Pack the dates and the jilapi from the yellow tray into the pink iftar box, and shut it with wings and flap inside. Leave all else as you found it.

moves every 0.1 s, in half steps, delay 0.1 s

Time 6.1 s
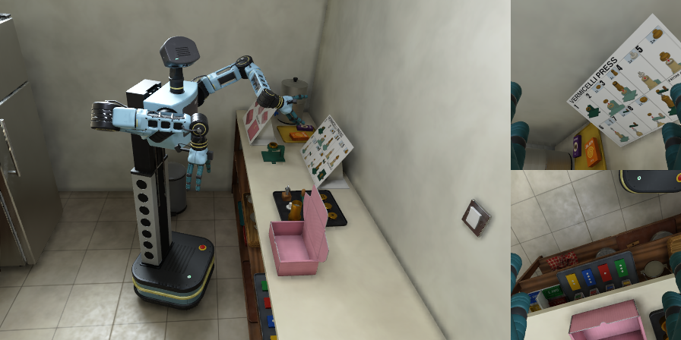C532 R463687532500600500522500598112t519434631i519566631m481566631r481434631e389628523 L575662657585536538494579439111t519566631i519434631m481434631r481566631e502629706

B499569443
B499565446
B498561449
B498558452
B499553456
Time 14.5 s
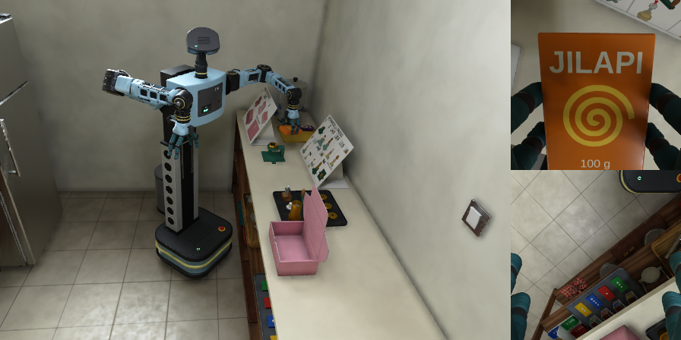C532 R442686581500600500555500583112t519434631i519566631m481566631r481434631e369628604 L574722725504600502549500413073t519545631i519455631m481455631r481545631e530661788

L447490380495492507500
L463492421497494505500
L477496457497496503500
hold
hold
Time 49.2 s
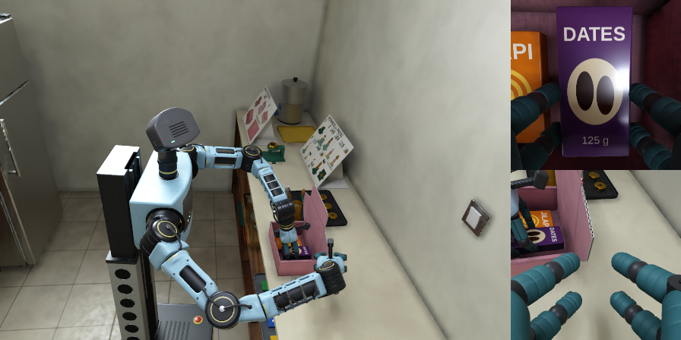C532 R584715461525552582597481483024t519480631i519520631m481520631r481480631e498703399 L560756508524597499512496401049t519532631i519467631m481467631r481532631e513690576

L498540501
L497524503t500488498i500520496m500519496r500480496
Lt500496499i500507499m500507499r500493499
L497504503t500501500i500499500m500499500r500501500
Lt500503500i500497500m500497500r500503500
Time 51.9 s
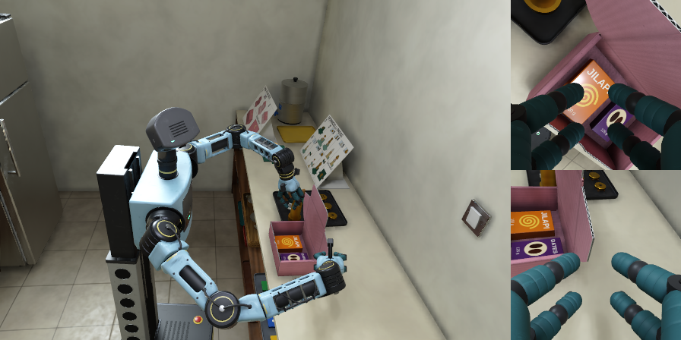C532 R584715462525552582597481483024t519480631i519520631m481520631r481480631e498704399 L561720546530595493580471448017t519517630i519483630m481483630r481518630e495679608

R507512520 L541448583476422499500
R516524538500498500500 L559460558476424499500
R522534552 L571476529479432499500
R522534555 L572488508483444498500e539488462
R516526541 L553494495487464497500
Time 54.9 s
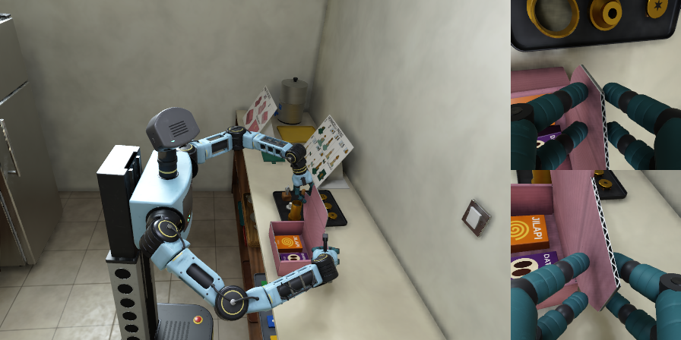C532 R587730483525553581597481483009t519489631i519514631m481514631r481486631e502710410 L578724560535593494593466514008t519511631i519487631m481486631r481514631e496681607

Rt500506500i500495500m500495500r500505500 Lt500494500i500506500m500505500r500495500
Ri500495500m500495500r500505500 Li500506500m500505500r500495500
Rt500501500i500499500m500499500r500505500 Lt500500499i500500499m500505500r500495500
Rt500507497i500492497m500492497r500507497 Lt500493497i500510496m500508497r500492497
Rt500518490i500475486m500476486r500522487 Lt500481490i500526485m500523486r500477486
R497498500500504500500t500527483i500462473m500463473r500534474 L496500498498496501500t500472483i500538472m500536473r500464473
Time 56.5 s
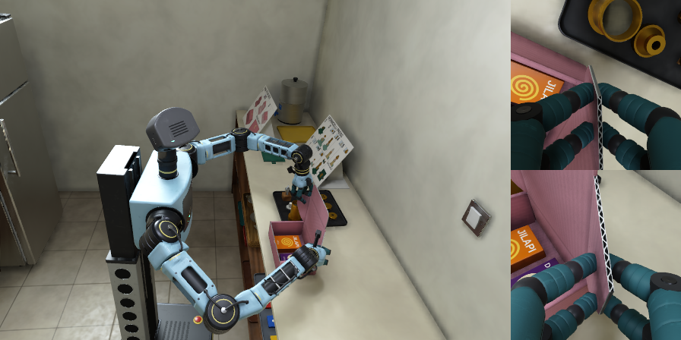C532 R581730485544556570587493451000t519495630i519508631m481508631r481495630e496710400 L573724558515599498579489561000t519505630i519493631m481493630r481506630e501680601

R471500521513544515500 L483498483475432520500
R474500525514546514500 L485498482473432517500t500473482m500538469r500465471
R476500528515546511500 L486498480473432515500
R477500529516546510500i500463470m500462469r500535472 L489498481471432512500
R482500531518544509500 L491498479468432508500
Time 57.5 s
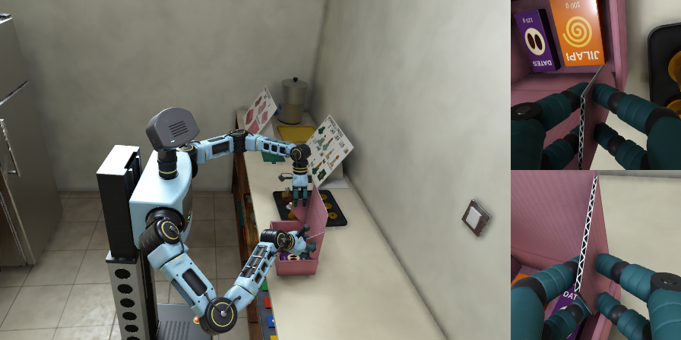C532 R573730493571554545544516412000t519494631i519506629m481506630r481494631e494719405 L569724550512595471501529596000t519503629i519492632m481492631r481504629e498684605

R480510519509532480500i500465473m500464472r500537469e484550540 L479506484493466480500
R475516510508520470500e457564523 L469512487497480469500
R470524502508508460500e428578513 L458518491501494460500
R468530496507498452500e401584507 L452524493503502453500
R465536493505492446500e382586505 L449530495506508448500
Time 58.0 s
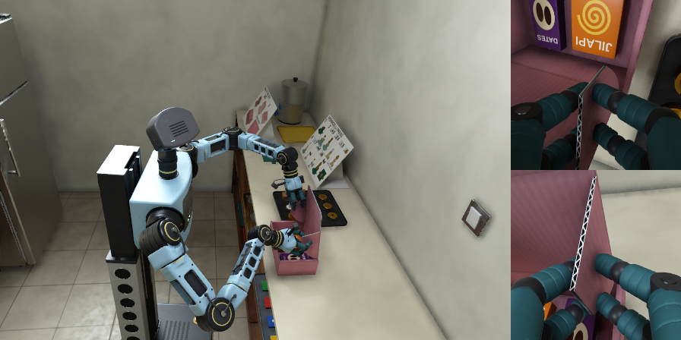C532 R570732496586541532528516405000t518494631i519506629m481506629r481494631e490729412 L566726547532590472484535592000t519503629i519491632m481492631r481504629e490685612

R468538490504488445500e374576508 L451534497508512447500t500476485i500542465r500467474
R471540487499486446500e378564513 L455536499510516450500
R477536488497484453500e392550517 L460532499512520459500
R481530490495484463500t500530479i500466474m500465473r500537468e414538519 L469528500514520467500
R487524490497488474500 L479520499513518478500t500487494i500525486m500523486r500482490
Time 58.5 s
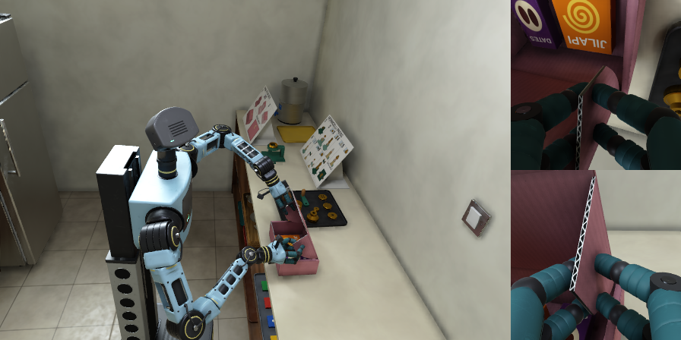C532 R565738494592509539538507408000t518493631i519505629m481506629r481494631e468743413 L558732547558577474502531595000t519503629i519491632m481492631r481504629e477688620

R491514495498492486500 Lt500499500i500500499m500499500r500499500
L494504499503506495500t500502500i500498500m500498500r500502500
Lt500504500i500497500m500496500r500504500
Lt500511500i500493498m500492499r500509500
Lt500513501r500512501
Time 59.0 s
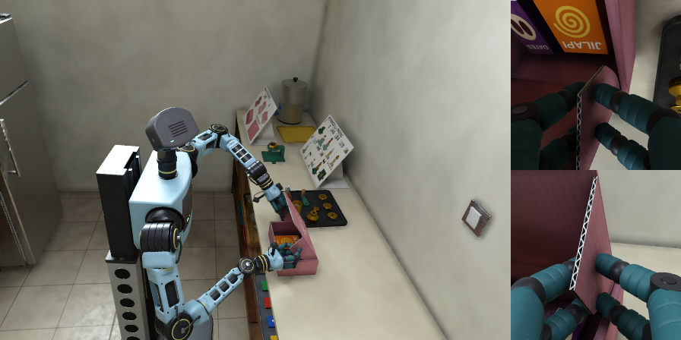C532 R564741493590500544544500410000t518494631i519506629m481506629r481494631e461746415 L556734548564572473512525596001t519506630i519488633m481489632r481507629e473689622

L500500500t500512501i500496499m500495500r500512502
R499500498 Lt500506501m500499500r500504501
Lt500500501r500500501
Lt500498500
Ri500466475m500465474r500538467
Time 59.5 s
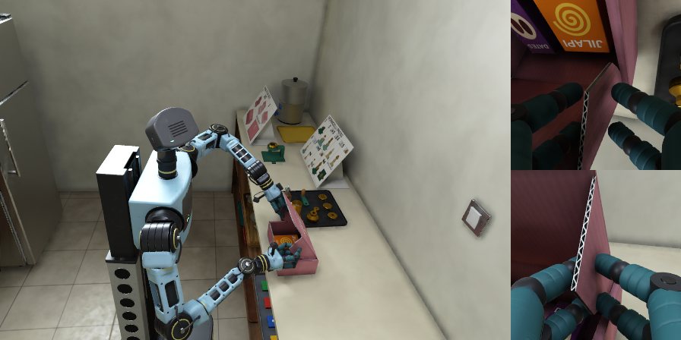C532 R563741494590500544544500410000t518494631i519505629m481506629r481494631e460746415 L556735548564572473512525596020t519519631i519482631m481483631r481518631e473689622

Lt500499500i500501500
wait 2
L473494496498500517500
L449490495497500537500
L433482507496500548500
Ri500467476r500538466 L434476524496502548500
L455464553498504535500
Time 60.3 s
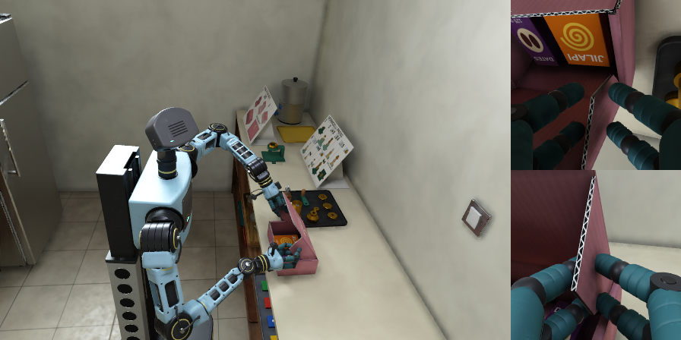C532 R563741494590500544544500410000t518494631i519505629m481506629r481494631e460746415 L550734548553580472508528596018t519517631i519483631m481483631r481517631e473687622

L483454579502508522500t500506500i500494500m500494500r500506500
L514436582513526510500t500518500i500482500m500482499r500518500
L535420567525546502500t500527500i500473500m500473499r500527500
Rt500530478m500466475 L553408539536566499500m500478500
L562402516541578497500
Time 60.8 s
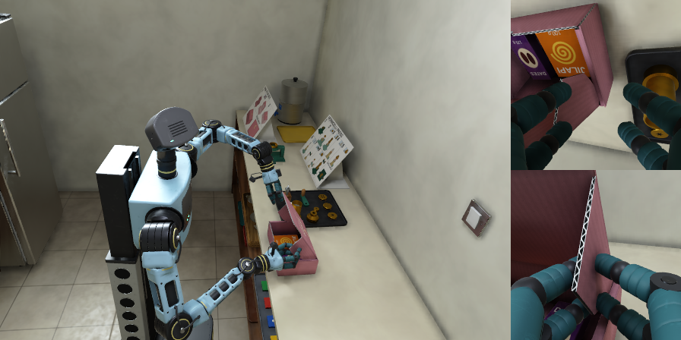C532 R563741494590500544544500410000t518494631i519506629m481506629r481494631e461746415 L547725560538588472514525596049t519534632i519469632m481467631r481532632e468684624

L566402495546584496500m500496500e601460447
L563406476549586496500t500501500e608456433
L558418444549586496500e611452418
L552432412547584494500
L544452378545578494500
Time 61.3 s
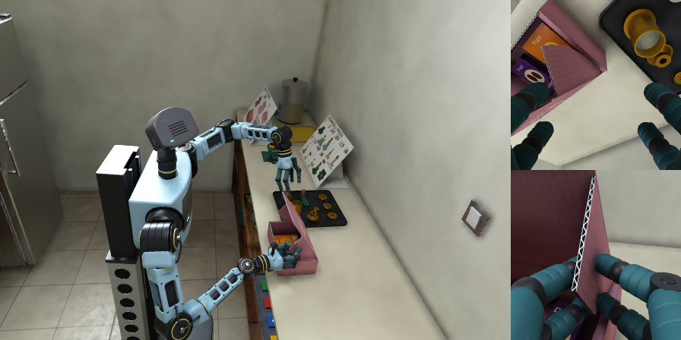C532 R563741494590500544544500410000t518494631i519506629m481506629r481494631e460746415 L559707560526595481563498577073t519545631i519456631m481455631r481545631e486677615

Ri500467477r500538465 L535468354542572494500
L530480339539566494500
L525484336535564495500
L522488349532558494500
L517490371527550495500
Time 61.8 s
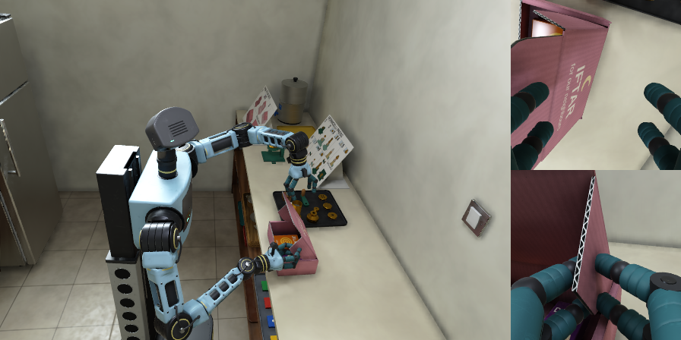C532 R563741494590500544544500410000t518494631i519506629m481506629r481494630e460746415 L567700535522597496592480535073t519545631i519456631m481455631r481545631e506670591

L511494413519534495500
L504496452510518497500
L500498482
hold
hold
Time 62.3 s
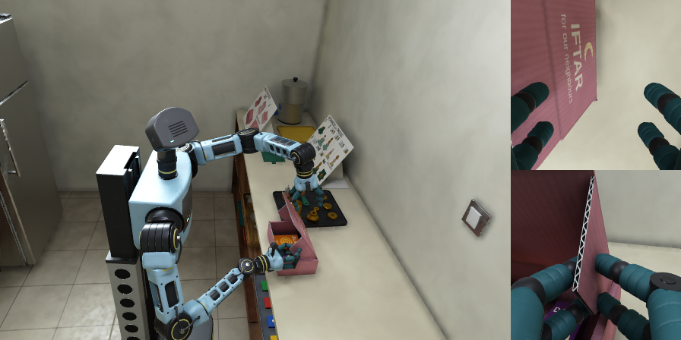C532 R564741493590500544544500410000t518494631i519506629m481506629r481494630e460746415 L570699518524597503596476511073t519545631i519456631m481455631r481545631e511666574

hold
L483506501500498500500
Rt500531477i500468478m500466476r500538465 L469514503500496500500
L460522502500496503500
L459526500498498507500
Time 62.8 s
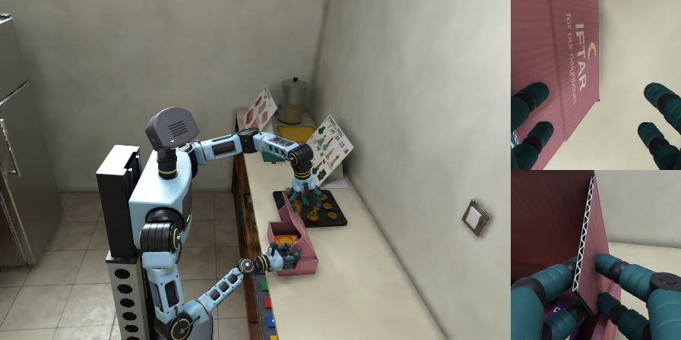C532 R563741493590500544544500410000t518494631i519506629m481506629r481494630e460746415 L567700518524597503596476512073t519545631i519456631m481455631r481545631e511667576

L462532498499498511500
L466538497499500514500
L471544496498500517500i500499500m500498500
L475550498497500518500
L480556498497500518500
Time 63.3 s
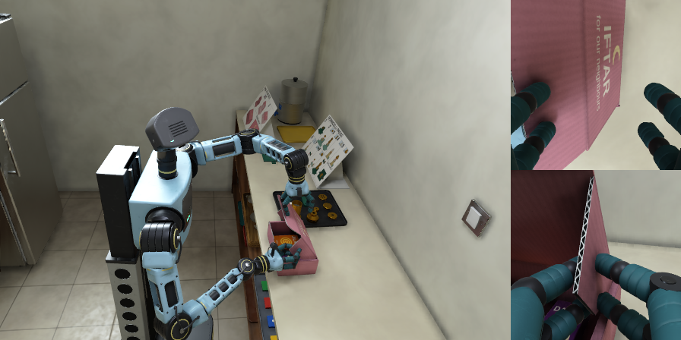C532 R563742493590500544544500410000t518494631i519506629m481507630r481494630e460746415 L561707517517599502598483513072t519545631i519457631m481457631r481545631e511670579

L486558499497500518500i500497500m500496500
L490560501498500517500
L493558501498500517500m500496500
L496558501500500516500
L500554500499500514500i500498500m500496499
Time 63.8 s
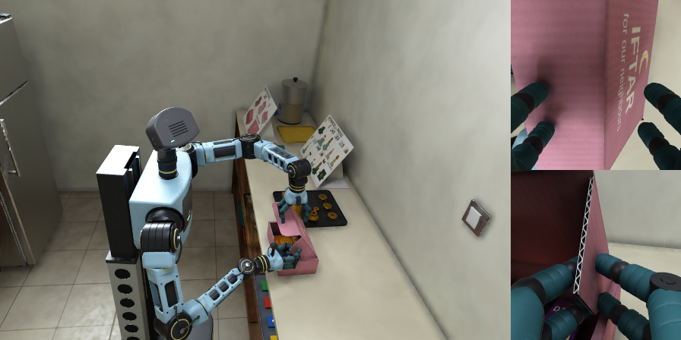C532 R564741493590499544544500410000t518494631i519506629m481507630r481494630e460746415 L558719517503600500599497514074t519545631i519454631m481456631r481545631e512676578

L506552501499502514500i500500501
L508546501497502513500i500501500m500499500r500499500
L510542502497500513500t500496500i500507500m500508501r500494500
Rt501531477i500468479r500538464 L510536502497500513500t500494500i500509500m500512501r500490500
L507526502498500510500t500500499i500499500m500501500r500501500
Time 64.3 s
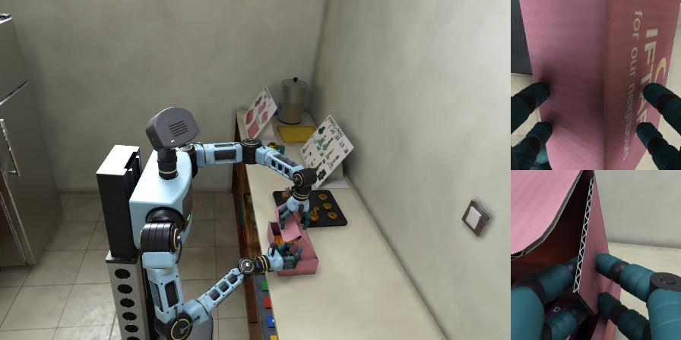C532 R564741493590500544544500410000t518494631i519506629m481507630r481494630e460746415 L560727517493600499599507513069t519543631i519458631m481456631r481542631e513680576

Rt500525484i500475485m500473483r500532475 Lt500502500
Rt500509496i500491496m500490496r500512494 L500510500t500503500i500495500m500496500r500505500
Rt500499500i500501500m500501500r500499500 Lt500502500
Rt500497500i500503500m500503500r500497500 Lm500499500
Rt500496500i500505500m500505500r500496500
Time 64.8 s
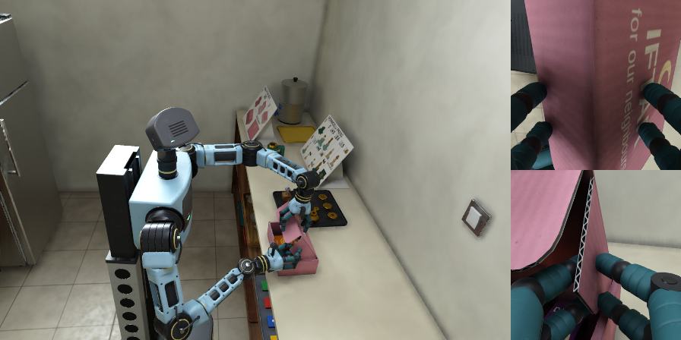C532 R564741493590500544544500410000t518491632i519507630m481508630r481492631e460746415 L560729517490599498599510513075t519545631i519454631m481454631r481545631e513681574

Rt500492499i500510500m500509500r500492499 Li500501501
Ri500509501m500509501r500493500 Lt500499500m500501500
Rt500496500i500504501m500504501 Li500502501
Rt500499500m500500501 Lm500502500r500499500
Lt500495500i500508500m500508500r500493500
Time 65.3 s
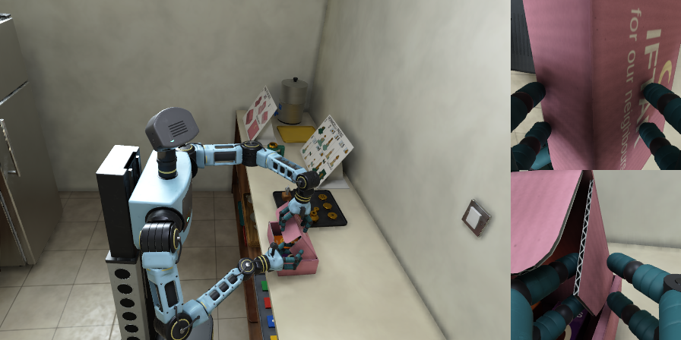C532 R564741493590500544544501410017t518484631i519516631m481517631r481485631e460746415 L560729517490599498599510513075t519545631i519453631m481454631r481546631e513681574

Rm500499500 Lt500493500i500510500m500510500r500490500
Lt500494500
Lt500496500
Lt500498500i500503500m500503500r500496500
Lt500499500i500501500m500500501r500498500
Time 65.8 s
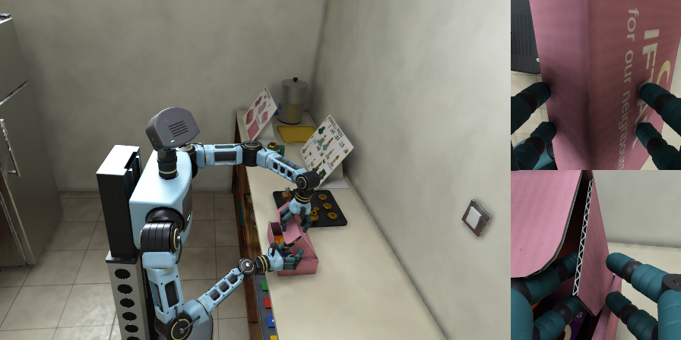C532 R564741493590500544544501410016t518484631i519516631m481516631r481484631e460746415 L561729518490600498599510513068t519542631i519457631m481458631r481543631e513681574

R493498501 Lt500500501i500499500m500499500r500499500
R471498496e470508502 Lt500501500i500499500m500499500
R444498489e436512504 Li500499500m500499500r500500501
R429498474e409510500
R432496453t500494500i500506500m500506500r500494500e404500491 L497500500502500499500t500499500i500503500m500502500r500498500
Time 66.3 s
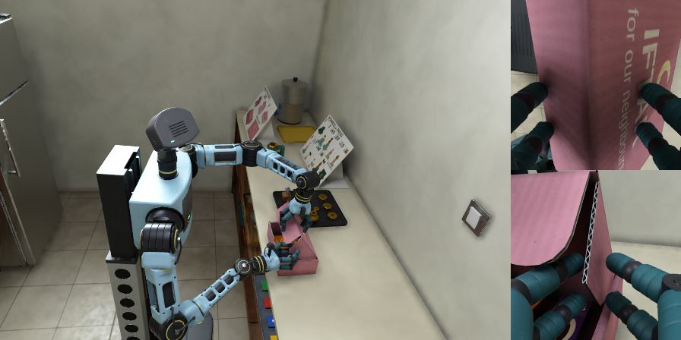C532 R559741492590500544544501410016t518484631i519516631m481516631r481484631e456747415 L560729517490599498599510513072t519543631i519455631m481456631r481544631e513681574

R460492421t500482500i500518500m500518500r500482500e423486470 L498504501502500493500t500495500i500509500m500508500r500492500
R495488394t500480500i500521500m500521500r500479500e454474447 L500510500503500485500
R529480382t500485500 L497514500502500477500i500507500r500492500
R550472382 L494516499504502473500
R559468396i500504500 L487522500504500468500e489498537
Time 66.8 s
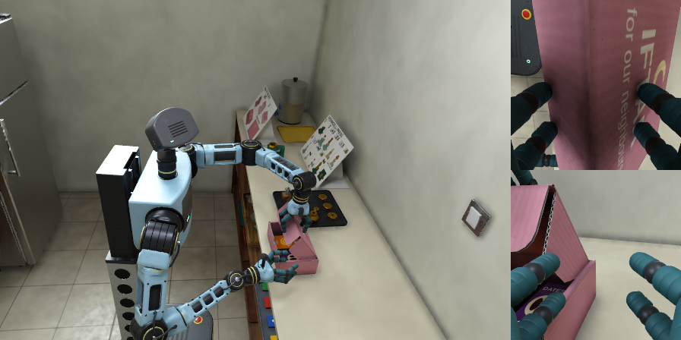C532 R555739476590500544544501410056t518463631i519535631m481536631r481464631e444744408 L560730517498600500599502513065t519540631i519459631m481460631r481541631e513681576

R556470414 L480530498505500465500e488496539
R538476442 L473538499505500462500e488504539
L469542497504500461500e488510536
L469546497505500462500e490514529
L472548497503500466500e492514522
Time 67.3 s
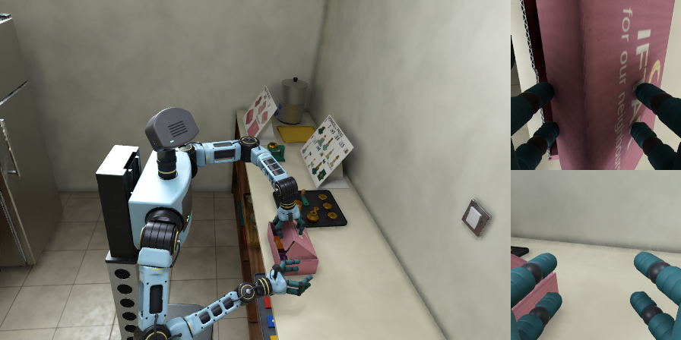C532 R564735462590500544544501410060t518462631i519538631m481538631r481462631e449736397 L557736517523597503597477513062t519539631i519460631m481461631r481538631e511681583

L475546498504502471500
L479542499502502477500
L482530500500500497500
L484518500497500518500i500502500m500502500r500497500
L484508500495500535500i500501500m500501500r500499500
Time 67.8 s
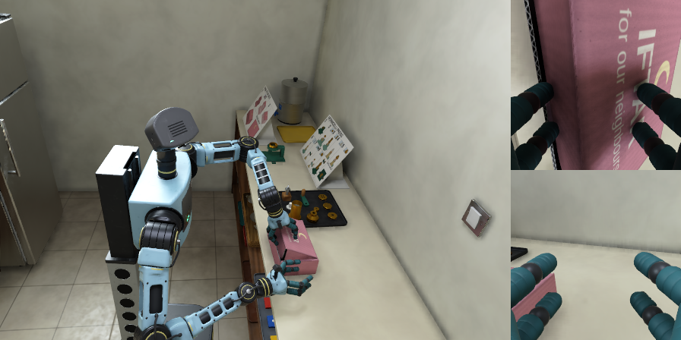C532 R564735462590500544544501410060t518462631i519538631m481538631r481462631e449736397 L553743516537593505592462512064t519540631i519460631m481461631r481540631e509684586

L482506500496500542500t500501500i500499500m500499500r500501500
L482506500495500544500t500503500i500496500m500496500r500503500
L483506498495500541500i500497500r500502500
L486512499495500535500
L489516499496500529500
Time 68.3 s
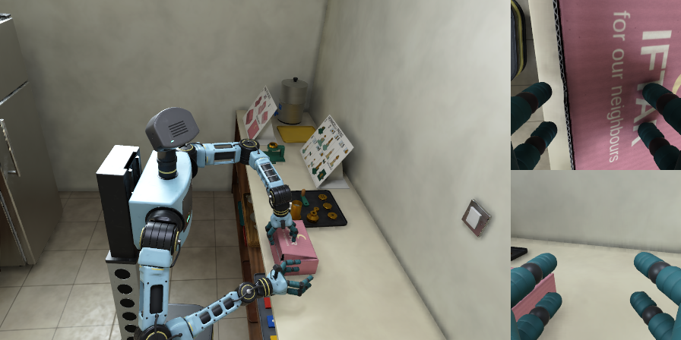C532 R564735462590500544544501410060t518462631i519538631m481538631r481462631e449736397 L550744516512599502598488513070t519544631i519458631m481458631r481545631e510685584

L490520501497500521500r500497500
L493522501t500498500r500496500
L493520501499500508500
L496518501t500497500r500496500
Lr500496501
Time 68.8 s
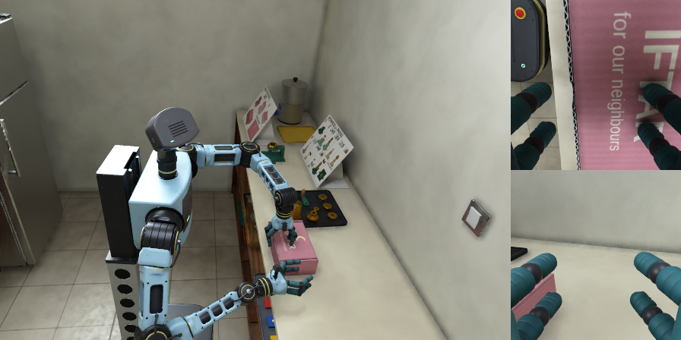C532 R564735462590500544544501410060t518462631i519538631m481538631r481462631e449736397 L549748516501600500599499513070t519544631i519458631m481458631r481544631e511688583

hold
Lr500496501
hold
Lr500495501
Lt500498501
hold
Lr500495501
R501500502
hold
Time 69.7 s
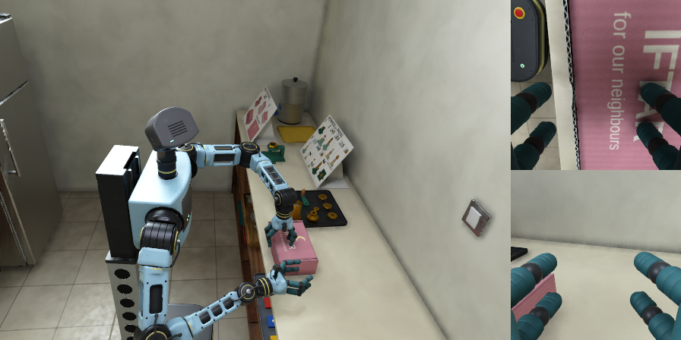C532 R564735462590500544544501410060t518462631i519538631m481538631r481462631e449736397 L549748516502600500599498513068t519543631i519458631m481458631r481544631e511688582

Lt500499500
R500500503
Lr500495500
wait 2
L496476501t500511500i500489500m500489500r500506501
L497444505t500513500r500508501
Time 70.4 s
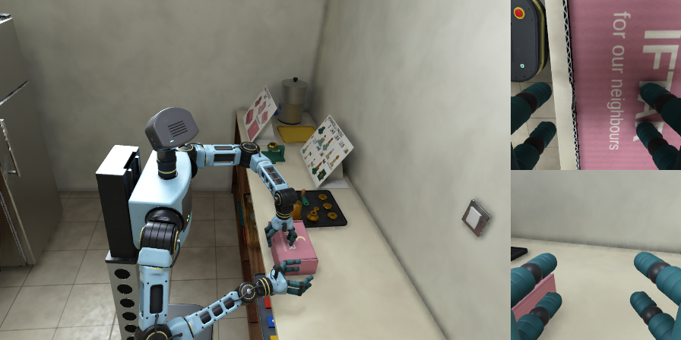C532 R564735462590500544544501410060t518462631i519538631m481538631r481462631e450736397 L549748516502600500599498513069t519543631i519457631m481457631r481543631e511688582

L497408521r500509501
L493388545t500503500r500506500
L492392575t500499500r500503499
L490404597
L491422601
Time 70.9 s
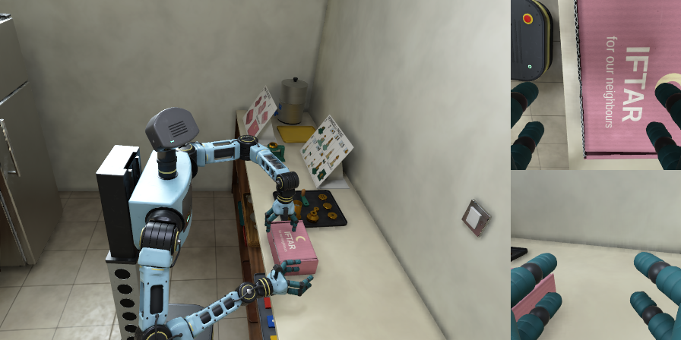C532 R564735462590500544544501410060t518462631i519538631m481538631r481462631e450736397 L548731523500600500599500513090t519554631i519447631m481447631r481553632e509682587

R498498501 L492438593
L493458566
hold
hold
hold
